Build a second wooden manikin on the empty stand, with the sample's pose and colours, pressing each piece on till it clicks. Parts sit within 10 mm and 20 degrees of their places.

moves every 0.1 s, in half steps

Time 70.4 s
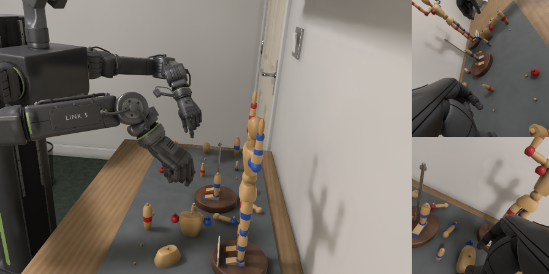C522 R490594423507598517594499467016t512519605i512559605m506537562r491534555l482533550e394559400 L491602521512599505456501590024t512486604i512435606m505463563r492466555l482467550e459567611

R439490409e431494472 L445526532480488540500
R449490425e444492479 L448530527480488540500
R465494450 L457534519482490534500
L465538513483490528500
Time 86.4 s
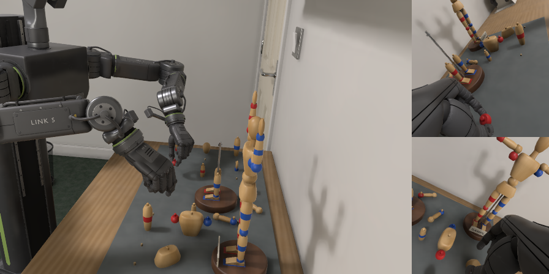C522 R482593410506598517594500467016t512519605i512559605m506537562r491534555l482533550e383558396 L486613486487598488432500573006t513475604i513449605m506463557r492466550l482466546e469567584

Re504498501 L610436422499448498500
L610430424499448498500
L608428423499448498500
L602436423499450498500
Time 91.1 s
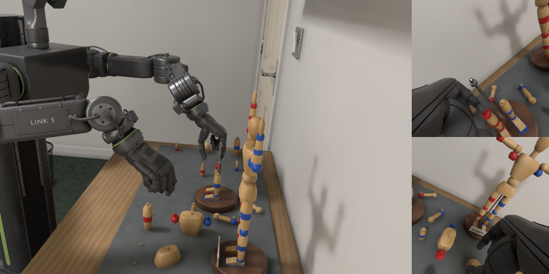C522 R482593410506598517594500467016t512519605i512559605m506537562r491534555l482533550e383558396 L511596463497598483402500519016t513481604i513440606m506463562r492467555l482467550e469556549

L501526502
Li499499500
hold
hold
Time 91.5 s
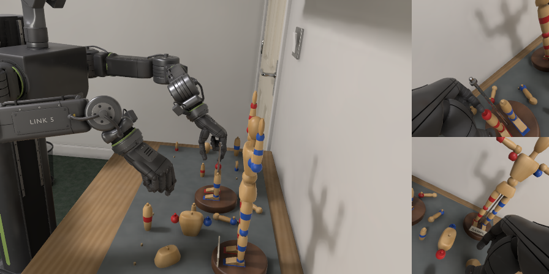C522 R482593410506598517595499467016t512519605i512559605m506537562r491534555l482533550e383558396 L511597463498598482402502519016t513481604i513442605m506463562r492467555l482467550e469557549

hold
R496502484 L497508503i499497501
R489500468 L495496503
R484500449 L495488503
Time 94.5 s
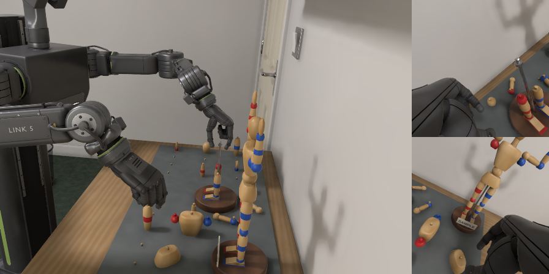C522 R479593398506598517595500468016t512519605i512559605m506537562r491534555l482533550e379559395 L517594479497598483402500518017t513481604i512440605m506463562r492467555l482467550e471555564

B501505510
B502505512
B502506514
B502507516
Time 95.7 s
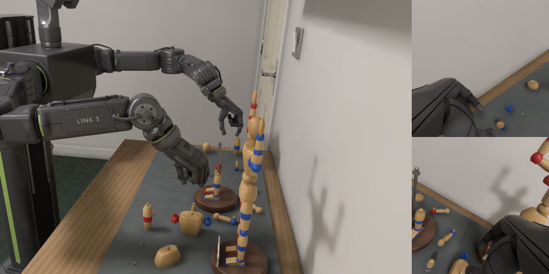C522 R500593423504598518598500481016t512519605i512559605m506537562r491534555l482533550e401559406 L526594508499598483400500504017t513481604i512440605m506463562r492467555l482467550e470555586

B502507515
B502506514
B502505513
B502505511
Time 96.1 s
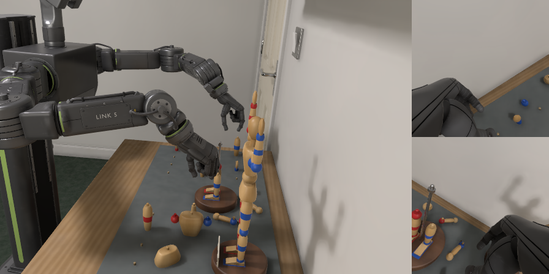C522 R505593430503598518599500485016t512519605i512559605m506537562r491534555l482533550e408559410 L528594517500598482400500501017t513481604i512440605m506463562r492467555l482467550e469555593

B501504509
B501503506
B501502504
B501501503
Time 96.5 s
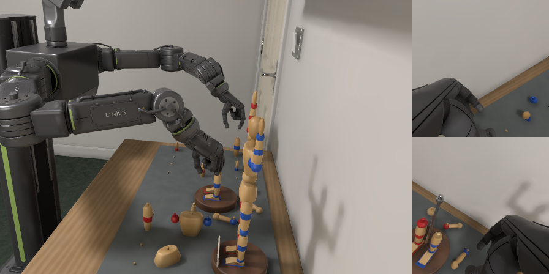C522 R508593435503598518599500487016t512519605i512559605m506537562r491534555l482533550e411559413 L530594522500598482400500498017t513481604i512440605m506463562r492467555l482467550e468555597

hold
hold
hold
hold
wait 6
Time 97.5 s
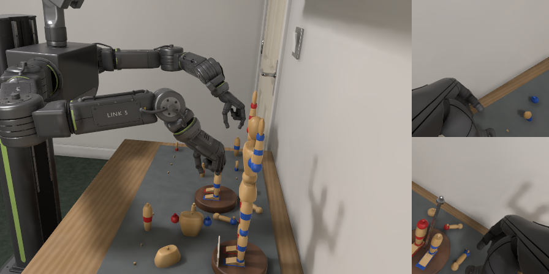C522 R509593436503598518599500488016t512519605i512559605m506537562r491534555l482533550e411559413 L530594523500598482400500498017t513481604i512440605m506463562r492467555l482467550e468555597

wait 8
R518506516t500497500i500504500 L489482516503508497500
R540510533t500495500i500505500 L481462530509516492500
R567516555 L470436545514524487500e485448552
R584520568 L464422560517530486500e477434566
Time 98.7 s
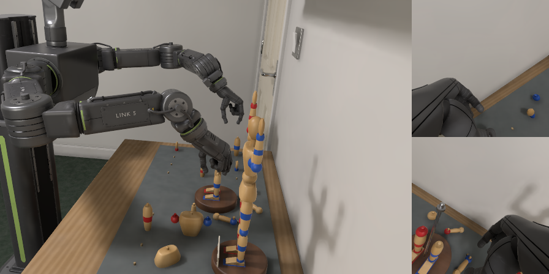C522 R514594439502598518599500488022t512515605i512563605m506537562r491534555l482533550e417559415 L528589526503599486400504505017t513481604i512440605m506463562r492467555l482467550e467552601

R590526583 L459410569518534482500e469432576
R591528593 L455402574518538480500
R582528605 L453400576519540478500
R570530616 L452398578519540478500
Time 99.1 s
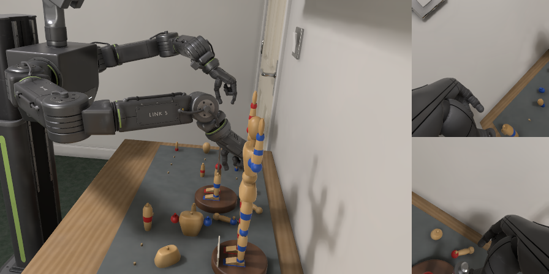C522 R528598452502598518599500488023t512514605i512564605m506537563r491534555l482533550e432560426 L522575537512599494404513524017t513481604i512440605m506463562r492467555l482467550e462542614

R558534623 L453398576517540478500
R549540625e569512585 L453398574515540477500
R539550624e559514582 L454400572514540475500
R529560623e554516580 L456400571512540474500
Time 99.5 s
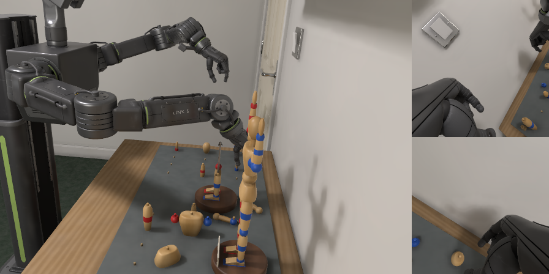C522 R537604471502598518599500488023t512514605i512564605m506537562r491534555l482533550e442562439 L516559549524597499414522545017t513481604i512440605m506463562r492467555l482467550e454538628

R520570618 L458402567512540474500
R513572612 L459404563510538474500e446486557
R507568598 L463416556507534477500
R504558580 L468430545506528481500
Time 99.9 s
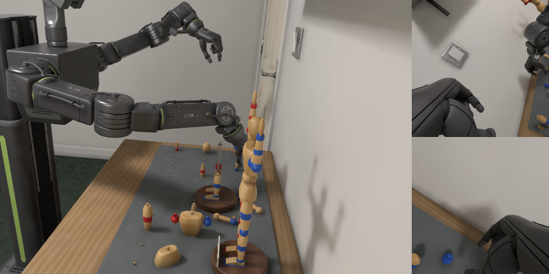C522 R540614489502598517599500488023t512514605i512564605m506537562r491534555l482533550e448566450 L510544559537593498429530563017t513481604i512440605m506463562r492467555l482467550e445537638

R499542552 L479452529502518486500
R498524529 L489476516502510492500
L494490505
hold
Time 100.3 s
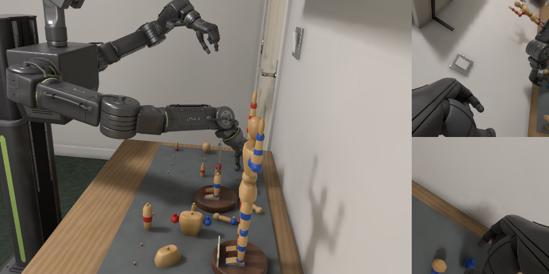C522 R541619496502598517599500488023t512514605i512564605m506537562r491534555l482533550e450569454 L508538563542591495436533569017t513481604i512440605m506463562r492467555l482467550e442537641

hold
hold
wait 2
R497500495
L497502495
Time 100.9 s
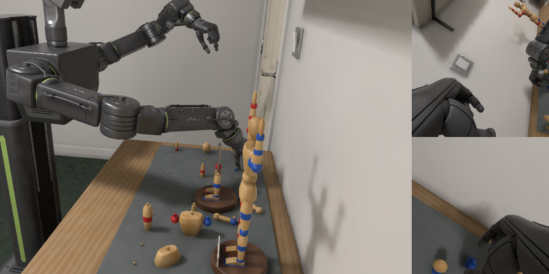C522 R541620496503598517599500488023t512514605i512564605m506537562r491534555l482533550e450569454 L508538563542591496436533569017t513481604i512440605m506463562r492467555l482467550e442537641

R497500495
hold
hold
hold
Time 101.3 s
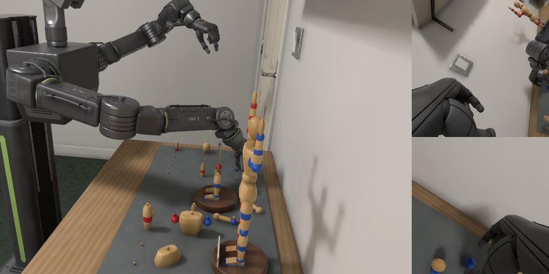C522 R541619495503598518599500488023t512514605i512564605m506537563r491534555l482533550e450569454 L508538562542591496436533569017t513481604i512440605m506463562r492467555l482467550e442537641

R499516498t500506500i500496500
R499528496
R499534498499500502500t500506500i500496500
R497528497t500505500i500496500
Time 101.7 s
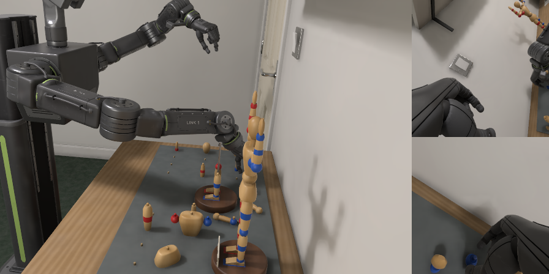C522 R541623495502598517599500488016t513520605i512560605m506537562r491534555l482533550e450571454 L508538562542591496436533569017t513481604i512440605m506463562r492467555l482467550e442537641

R496520499t500504500i500496500
Rt500504500i500496500
Rt500504500i500496500
Rt500504500i500496500
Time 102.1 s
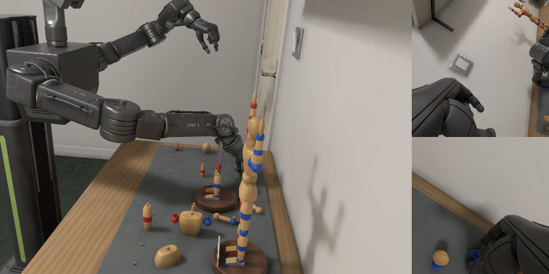C522 R541625495502598517599501488009t513525605i513555605m506537562r491534555l482533550e450572455 L508538562542591496436533569017t513481604i512440605m506463562r492467555l482467550e442537641

Rt500505500i500496500
Rt500505500i501496500
Rt500503499i500498499
Rt501505498i501495498m500500498r500500498l501500499
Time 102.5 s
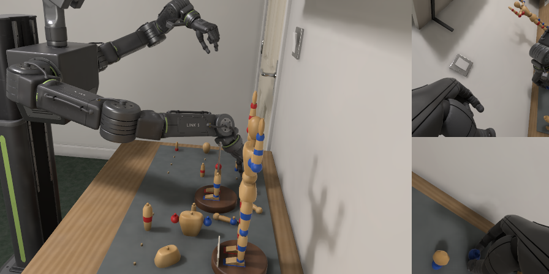C522 R541625495502598517599501488006t513527605i513554605m506537562r491534555l482533550e450572455 L508538562542591496436533569017t513481604i512440605m506463562r492467555l482467550e442537641

Rm500500497l501500498
Rt501506498i501493499r500500498
Ri501494499m500500497r500500498l500500498
R498496499t500506499m500500497r500500498l500500498
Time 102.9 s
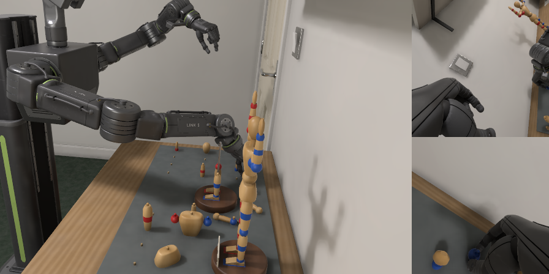C522 R541625495502598517599501488005t513527604i513553605m506537559r491534553l482533548e450572455 L508538562542591496436533569017t513481604i512440605m506463562r492467555l482467550e442537641

R498490499
R498482499t500505499r500501498l500501499
R497472497i500495499
R491460481
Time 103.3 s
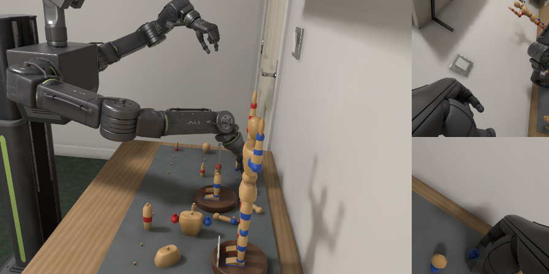C522 R541622495502598517599500488006t513527605i513553605m506537557r491535551l482534546e450571454 L508538562542591496436533569017t513481604i512440605m506463562r492467555l482467550e442537641

R486446463
R479432436
R473422413e470456431
R468420395
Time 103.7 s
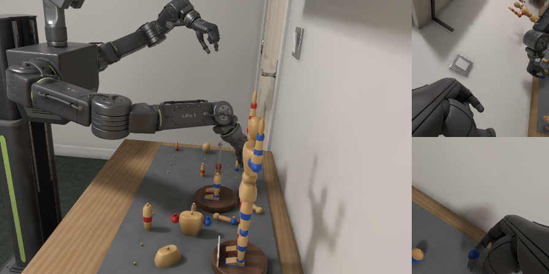C522 R538611485502598517599500488005t513527605i513554605m506537557r491535550l482534546e447566447 L508538562542591495436533569017t513481604i512440605m506463562r492467555l482467550e442537641

R467420386
R468424380
R469428376
R469436372
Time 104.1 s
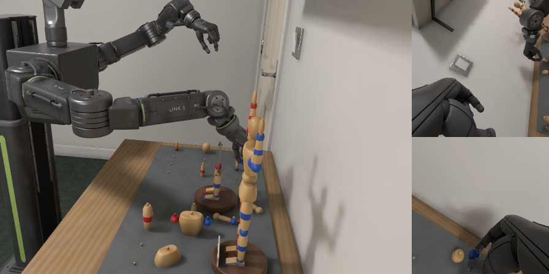C522 R534601469502598517599500488005t513527605i513554605m506537557r491535550l482534546e439561435 L508538562542591495436533569017t513481604i512440605m506463562r492467555l482467550e442537641

R462452374
R437478402e435486437
R414504437
R407518475
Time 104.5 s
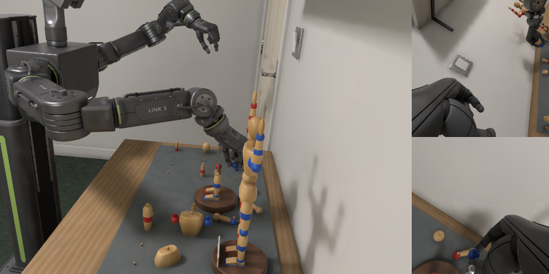C522 R524596451502598517599500488005t513527605i513554605m506537557r491535550l482534546e429559424 L508538562542591496436533569017t513481604i512440605m506463562r492467555l482467550e442537641

R417522499
R446518507
R471512508 L499502502
hold
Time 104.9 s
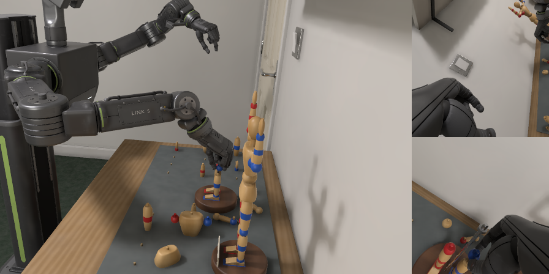C522 R515598452502599517599500488005t513527605i513554605m506537557r491535550l482534546e421560418 L508538562542591496436533569017t513481604i512440605m506463562r492467555l482467550e442536641

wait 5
R499502502
hold
hold
R496504501502500499500
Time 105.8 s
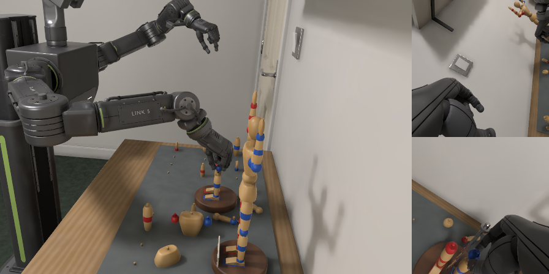C522 R515598452502598517599501488005t513527605i513554605m506537557r491535550l482534546e421560418 L508538562542591496436533569017t513481604i512440605m506463562r492467555l482467550e442536641

R494506498505500497500
R494508498
R496508499
R498510499
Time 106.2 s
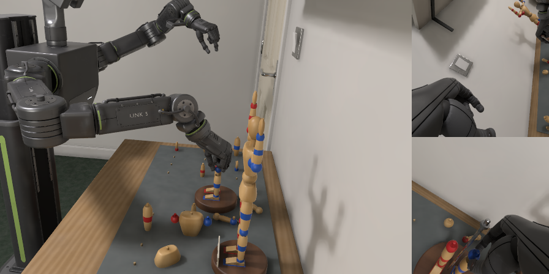C522 R515599452503598519599500488005t513527605i513554605m506537557r491535550l482534546e420561418 L508538562542591496436533569017t513481604i512440605m506463562r492467555l482467550e442536641

R498510499
R498512501
R498514501
hold
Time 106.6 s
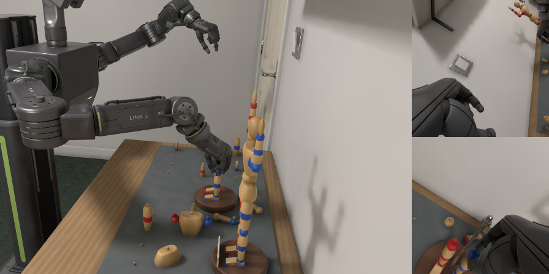C522 R515601452503598519599500488005t513527605i513554605m506537557r491535550l482534546e420561417 L508538562542591496436533569017t513481604i512440605m506463562r492467555l482467550e442536641

hold
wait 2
Rt500502499i501497499
R500500500t500499500i500499500
Ri500501500
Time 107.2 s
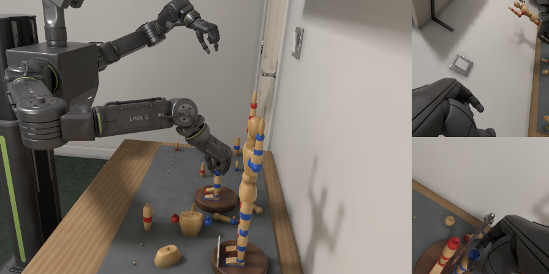C522 R515601452503598519599500488007t513526605i513554606m506537557r491535550l482534546e420561417 L508538562542591496436533569017t513481604i512440605m506463562r492467555l482467550e442536641

R500498500t500499500i499502500
Rt500498500i500503500
R499496502t500497500i500503500
R498484501t500494500i500505500m500500502r500500502l500500501
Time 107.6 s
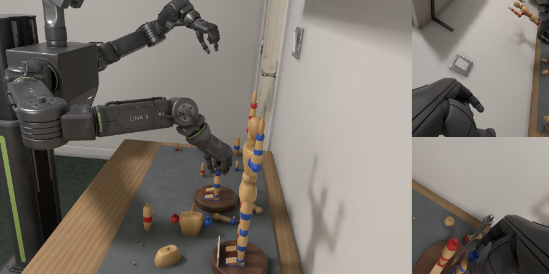C522 R515601452503598519599500488011t513524605i513557606m506537557r491535550l482534546e420561418 L508538562542591496436533569017t513481604i512440605m506463562r492467555l482467550e442536641

R496470501m500499503r500499503l500499502
R477466506498500499500i500502500r500499504
R462470510496500501500m499500503l501499502
R464480510l501500502
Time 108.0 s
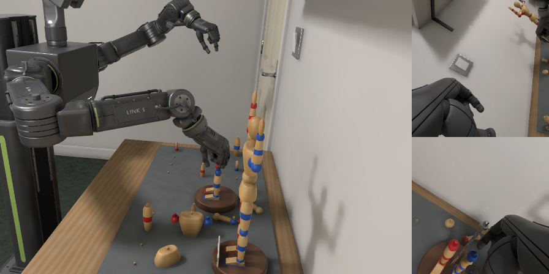C522 R512596453503598518599499488016t512519605i513560606m505536561r492534554l482533548e419560417 L508538562542591496436533569017t513481604i512440605m506463562r492467555l482467550e442536641

Rr500500501
Rm500500501
R496500501l500500501
hold
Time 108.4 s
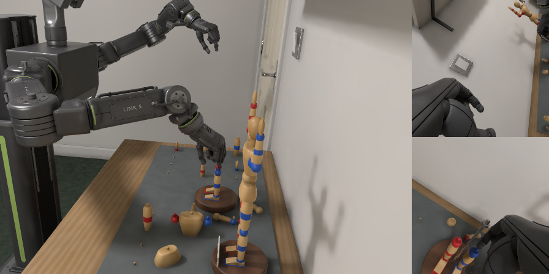C522 R510595453502598518599500488016t512519605i513560606m505536562r492534555l482533550e418559416 L508538562542591496436533569017t513481604i512440605m506463562r492467555l482467550e442536641

hold
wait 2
R498506499
R498512499
R499518498
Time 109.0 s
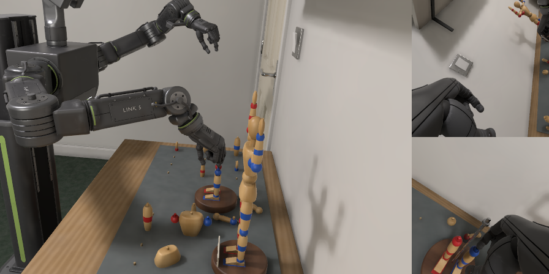C522 R510596453502598518599500488016t512519605i513560606m505536562r492534555l482533550e417559416 L508538562542591496436533569017t513481604i512440605m506463562r492467555l482467550e442536641

R499520498
R499522498
R499526498
R499526498
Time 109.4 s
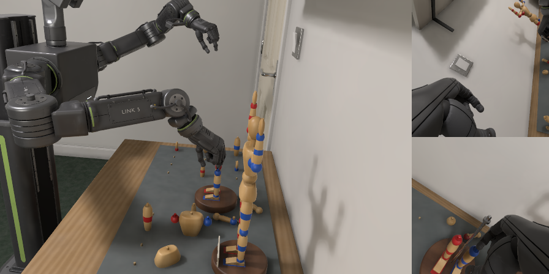C522 R510597453504598518599498488015t512519605i513558605m505536562r492534555l482533550e417560416 L507537562542591495436533569017t513481604i512440605m506463562r492467555l482467550e442536641

hold
Ri499502501
Ri499503501
hold
Ri499504501
Ri499504501
hold
R496520499t500497500i499508502
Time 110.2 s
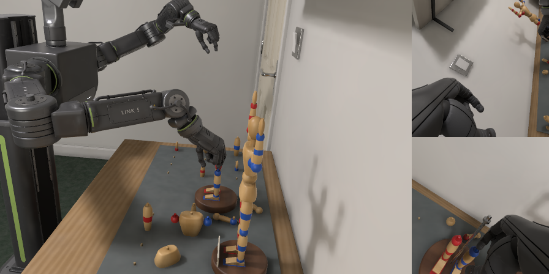C522 R510597453504598517599498488015t512519605i513558605m505536562r492534555l482533550e417560416 L507538562542591495436533569017t513481604i512440605m506463562r492467555l482467550e442537641

R496510501t500493500i499513501
R495496503i499514501
R497488503i499513500
R501480502i499512500
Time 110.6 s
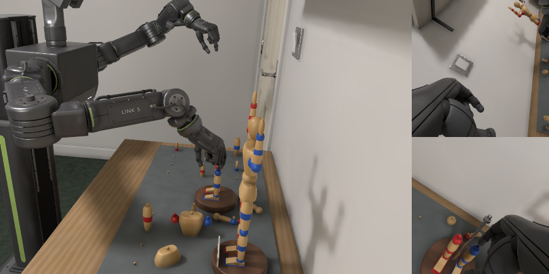C522 R510597453503598517599499488026t512513605i512567606m505536562r492534555l482533550e417560416 L508538562542591496436533569017t513481604i512440605m506463562r492467555l482467550e442537641

R511462497500498500500i500498500e514478510
R524452497500494500500i500494500
R538450519
R547454553500492500500
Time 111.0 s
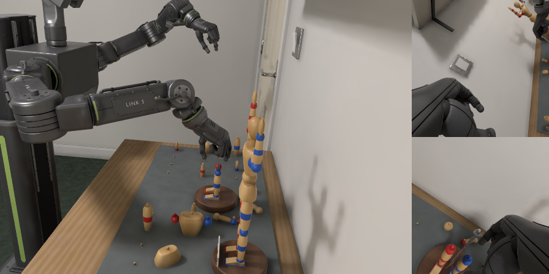C522 R512591453502598518599500489028t512512605i512568606m505536562r492534555l482533550e420557417 L508537562542591496436533569017t513481604i512440605m506463562r492467555l482467550e442536641

R548466587500492500500
R541478610498492499500
R534492625498494499500e571482564
R532502632499494498500
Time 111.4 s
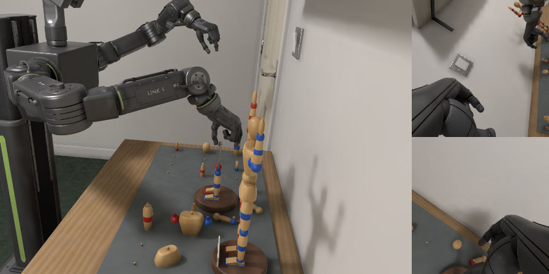C522 R520586465501598518600500493027t512512605i512567605m505536562r492534555l482533550e431555426 L508538562542591496436533569017t513481604i512440605m506463562r492467555l482467550e442536641

R529514636501492498500
R529524636501492498500
R527534635500490500500
R528542633500490500500
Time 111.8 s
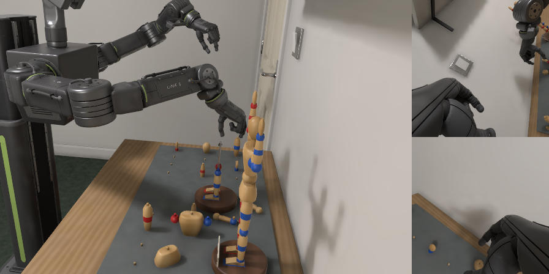C522 R525588486500599517600500497027t512512605i512567605m505536562r492534555l482533550e441555437 L508538562542591496436533569017t513481604i512440605m506463562r492467555l482467550e442537641

R526546631501488498500e555516589
R526550631501488498500e550518594
R525554628501488498500e548520599
R524558626501488498500e543520604
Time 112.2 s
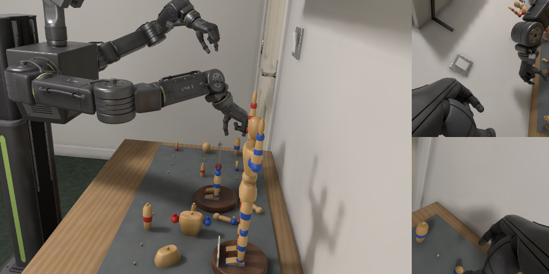C522 R531596510499599517600500505027t512512605i512567605m505536562r492534555l482533550e450558452 L508538562542591496436533569017t513481604i512440605m506463562r492467555l482467550e442536641

R522560623501486498500
R522556619501486498500
R519550606501486498500
R516540588501488498500
